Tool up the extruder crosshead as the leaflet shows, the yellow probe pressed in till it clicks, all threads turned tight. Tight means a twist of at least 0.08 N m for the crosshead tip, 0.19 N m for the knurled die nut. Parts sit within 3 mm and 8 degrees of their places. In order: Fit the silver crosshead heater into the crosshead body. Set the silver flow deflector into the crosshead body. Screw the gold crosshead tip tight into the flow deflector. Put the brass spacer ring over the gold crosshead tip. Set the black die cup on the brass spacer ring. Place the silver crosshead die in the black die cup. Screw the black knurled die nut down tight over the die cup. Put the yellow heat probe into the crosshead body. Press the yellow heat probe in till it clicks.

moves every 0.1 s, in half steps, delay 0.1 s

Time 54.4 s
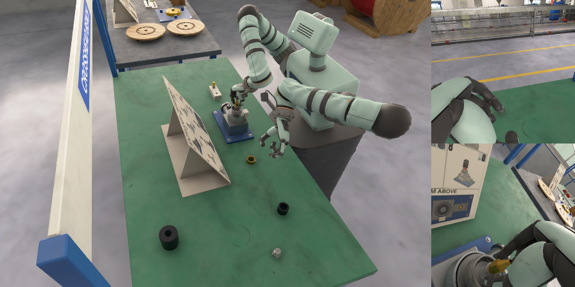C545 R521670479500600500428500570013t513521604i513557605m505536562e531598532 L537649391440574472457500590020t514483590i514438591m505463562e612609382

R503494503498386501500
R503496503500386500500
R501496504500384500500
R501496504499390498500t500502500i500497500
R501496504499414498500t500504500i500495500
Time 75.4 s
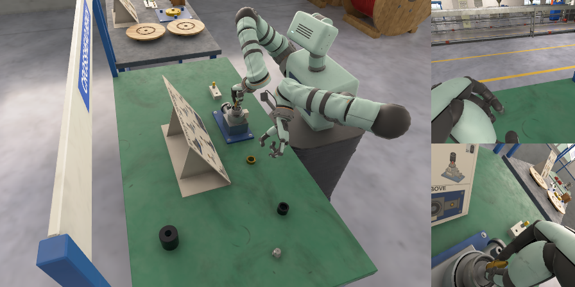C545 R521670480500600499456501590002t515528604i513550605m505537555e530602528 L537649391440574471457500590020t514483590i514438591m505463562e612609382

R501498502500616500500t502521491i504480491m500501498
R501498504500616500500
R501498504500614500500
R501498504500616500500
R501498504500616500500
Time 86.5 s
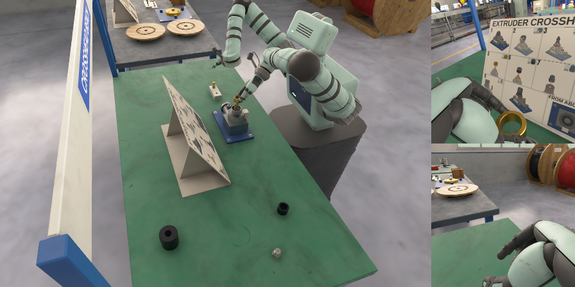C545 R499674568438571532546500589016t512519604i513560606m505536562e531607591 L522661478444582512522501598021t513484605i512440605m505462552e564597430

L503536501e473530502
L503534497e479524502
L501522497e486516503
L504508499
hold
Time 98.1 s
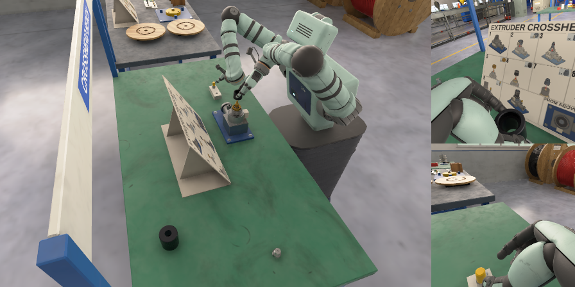C545 R503688554438571532546500589016t512519604i513560606m505536562e517616575 L522657480445582512522500598020t513484605i512439605m505462552e567595432

L502522499
L504528499
L504530499
L504524500
L504516500
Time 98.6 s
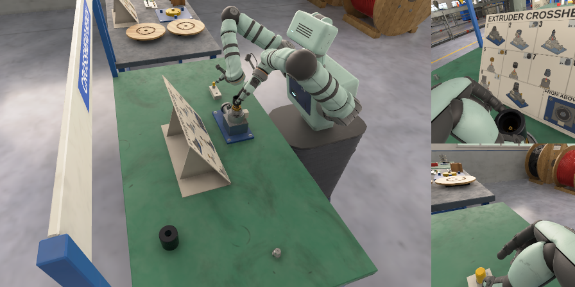C545 R503688554438571532546500589016t512519604i513560606m505536562e517616575 L521664480446583513522500598020t513484605i512439605m505462552e563598433

L504512499
L504508499
L504504499
hold
hold
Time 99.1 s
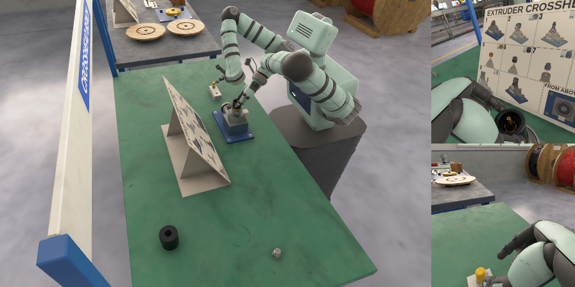C545 R503688554438571532546500589016t512519604i513560606m505536562e517616575 L522668480446583513522500598020t512484605i512440605m505462552e561600434

L502498499t500489498i502512498
Lt500496499i501504499
Lt500501500i500499500
Lt500501500
Lt500502500i499498500
Lt500502500i500498500
Lt500505500i500494500m500500502
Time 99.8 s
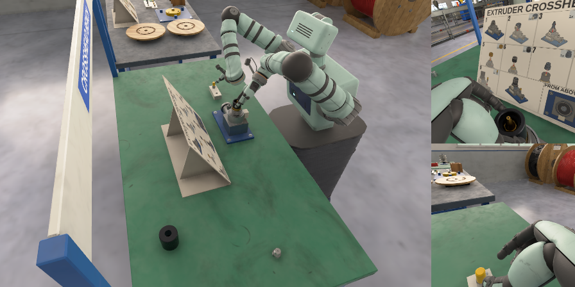C545 R503688554438571532546500589016t512519604i513560606m505536562e517616575 L522668480446583513522500598024t512486604i512437605m505462552e561600434

Li500494500m500501505
Li500495500
Li501498500m500500505
L504494499m500500505
L507482497
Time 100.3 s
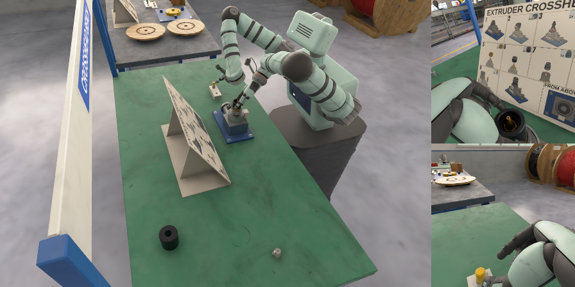C545 R503688554438571532546500589016t512519604i513560606m505536562e517616575 L522668480446583513522499598031t512491605i512431605m505463558e561600434

L509468495m500500503
L507466484
L501470470t501497500i500503500
L490474440t501495500i500505500e521500438
L480478409t500495500i500505500e531508413
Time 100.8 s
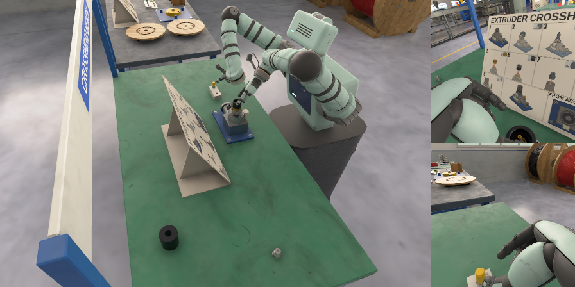C545 R503688554438571532546500589016t512519604i513560606m505536562e517616575 L522661475446583513522499598030t513490605i513432605m505463562e565597429

L482482387500498500500t500495500i500505500
L489488376501494502500t500499500i500502500
L495492371499494503500t500494499i500507499m500500499
L502496371498494501500t500499500i500501500m500501500
L511502372498492501500t500494499i500506499m500500499
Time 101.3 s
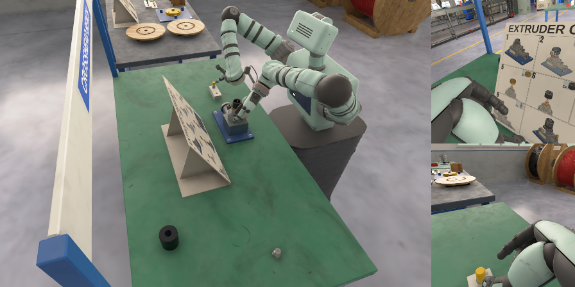C545 R503688554438571532546500589016t513519604i513560606m505536562e517616575 L518658442445583512519499598019t513483604i513440605m505463562e579600403

L515508372498490501500t500501500i500498500m500500501
L518512375498490501500
L523514376498490501500
L527518376499490503500
L533522378499488503500
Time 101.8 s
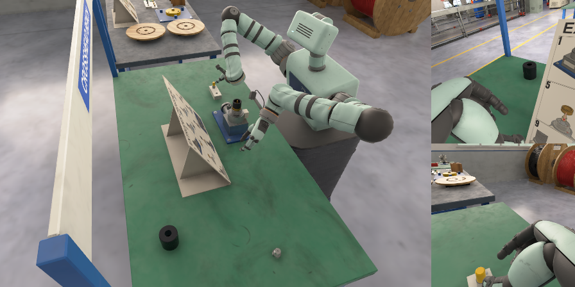C545 R503688554438571532546500589016t512519604i513560606m505536562e517616575 L522662407444583507512499599020t513483604i513439605m505463563e602612382

L535524379498488501500
L538528381498490501500
L541530384498490501500
L544534387498490501500
L548538390498492501500
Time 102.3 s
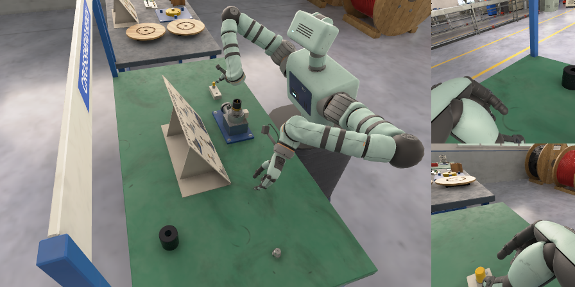C545 R503687554438571532546500589016t512519604i513560606m505536562e517616575 L532671374443582502502499600020t513484604i513438605m505463563e626628374

L549542393498492501500
L552548396498492501500
L554552402
L555556415500496500500
L552554429
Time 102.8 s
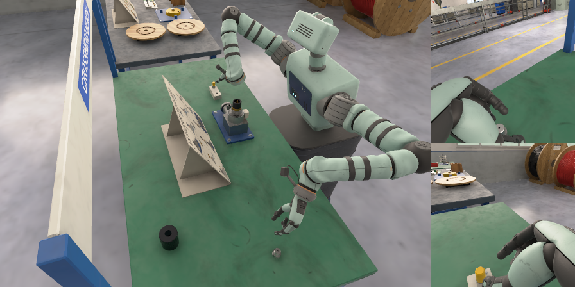C545 R503687553437571532546500589016t512519604i513560606m505536562e517616575 L546685345443582498497500600020t513484604i513438605m505463563e643637376

L542544452
L529528474
L514512492
L504500500
hold
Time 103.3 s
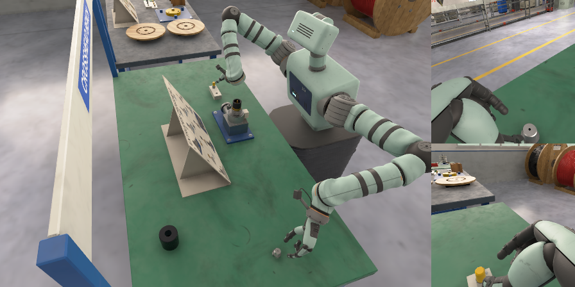C545 R503687553437571533546500589016t512519604i513560606m505536562e517616575 L554694335443582498496500600020t513484604i513438605m505463563e648638378

hold
hold
hold
L500496504
L498494507
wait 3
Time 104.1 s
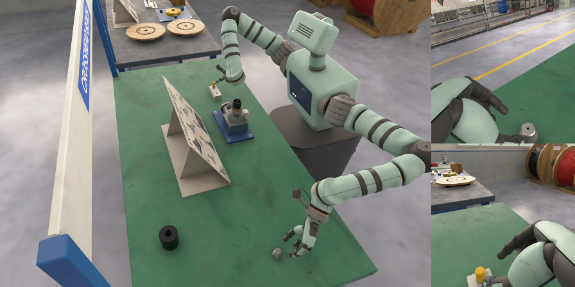C545 R503687553438571533546500589016t512519604i513560606m505536562e517616575 L553694335443582498496500600020t513484604i513438605m505463563e647638378

L496506500
L487516501t500498500i500502500e470484490
L481526501t500496500i500504500e461482487
L479528502t500496500e456486487
L484522502t500496500i500504500
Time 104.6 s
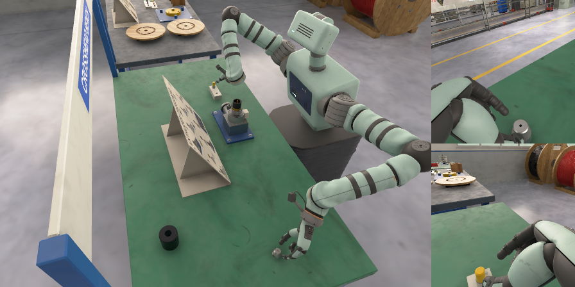C545 R503687553437571533546500589016t512519604i513560606m505536562e517616575 L550699335443582498496500600017t513481604i513441605m505463563e642636376

L488514502t500497500i500504500
L494506502t500497500i500504500
L501498502t500497500i500504500
Lt500497500i500504500
Lt500497500i500504500
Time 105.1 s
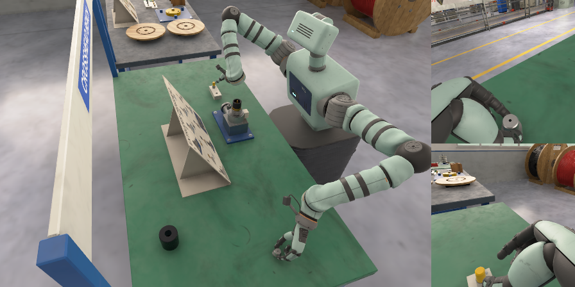C545 R503687553437571533546500589016t512519604i513560606m505536562e517616575 L548703335443582498496500600010t513477604i513446605m505463563e637635374

Lt500499500i500501500
Lt500495499i501505498m500500498
Lt500490498i501509497m500500497
L501490502t501489497i502510497
L500484504t501488497i502510497m500500497
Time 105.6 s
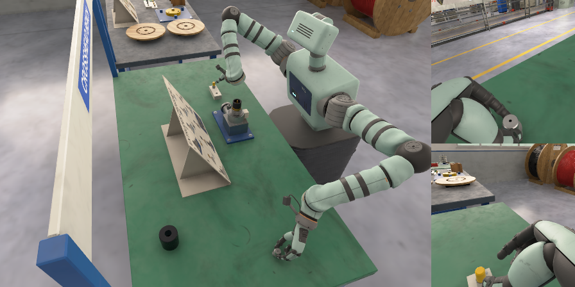C545 R503687553438571533546500589016t512519604i513560606m505536562e517616575 L548703335443582498496500600008t513476604i513448605m506463560e637635374

L496476506i502511497
L491470510m500500497
L483458522
L476444533
L469430553498502501500m500500497
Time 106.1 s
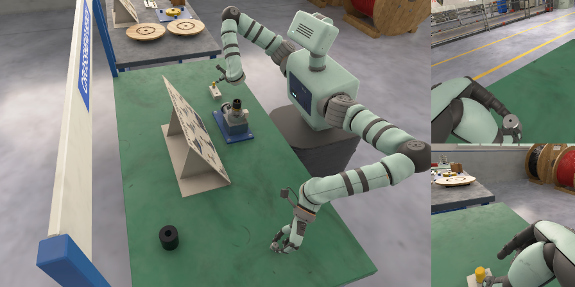C545 R503687553437571533546500589016t513519604i513560606m505536562e517616575 L544695338443582498496500600007t513475604i514448605m506463557e638634375

L462422574498506501500
L464424591500508500500
L468430600501510502500m500499498
L470438606501514502500
L472442611500516500500
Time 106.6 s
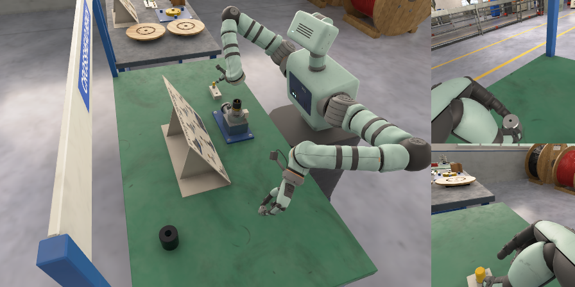C545 R503687553438571533546500589016t512519604i513560606m505536562e517616575 L535676360442582501502501600007t513475604i514448605m506462553e636632375

L473448615502516499500
L476454616502516499500
L479458617500518500500
L479460619500520500500e436466505
L481464623500520500500e431458509
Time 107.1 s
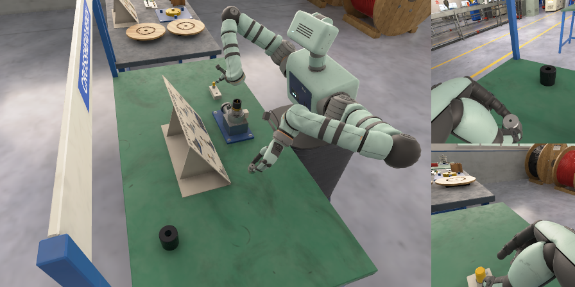C545 R503687553438571533546500589016t512519604i513560606m505536562e517616575 L528664392444582510518500598008t513475604i514448605m506462553e624628374

L483468622500518500500e423456517
L485474623502518499500e417456523
L485476623502518499500e414454533
L488478625503518501500
L488482625501516502500
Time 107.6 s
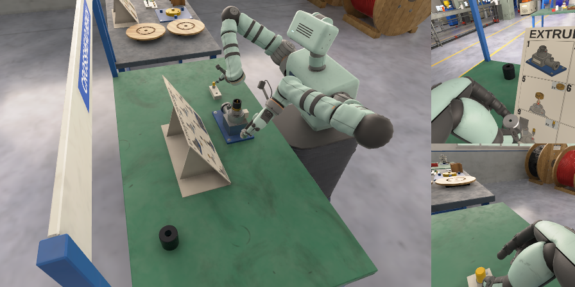C545 R503688554438571533546500589016t512519604i513560606m505536562e517616575 L524657425446582519534500594008t513475604i514448605m506462553e603615380

L490488626500514500500
L492492625502514499500
L495496620502510499500
L496500613503508501500t502489497
L498504595
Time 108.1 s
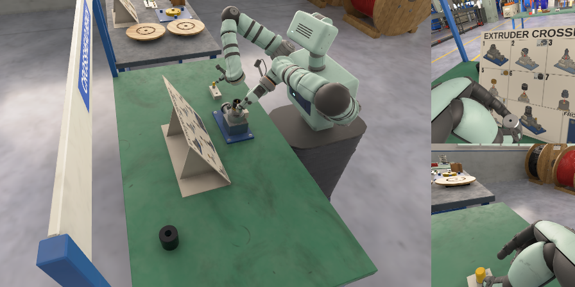C545 R503688554438571533546500589016t512519604i513560606m505536562e517616575 L522655459449582525544501590008t513475604i514448605m506462553e578604399

L501506575500504500500
L501508559
L503508546
L504506533503500501500
L504502522
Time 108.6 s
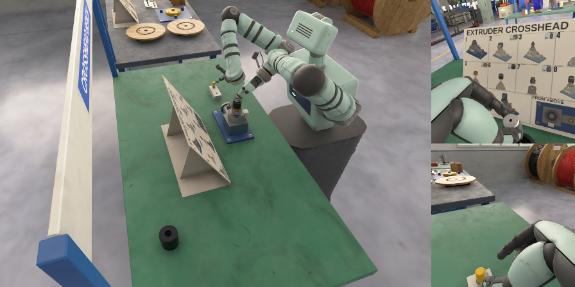C545 R503688554438571532546500589016t512519604i513560606m505536562e517616575 L521658477449582526546501589008t514475604i514448605m506462553e566601417

L502500512
L503498503
hold
hold
hold
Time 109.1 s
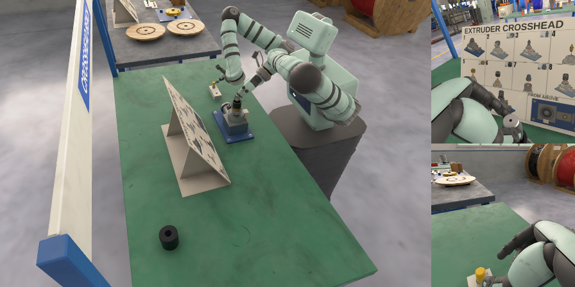C545 R503688554438571532546500589016t512519604i513560606m505536562e517616575 L522658480449582526546500589008t514475604i514448605m506462553e564601420

hold
L503498497
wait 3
L504502500502500499500
L504508500
L503510501
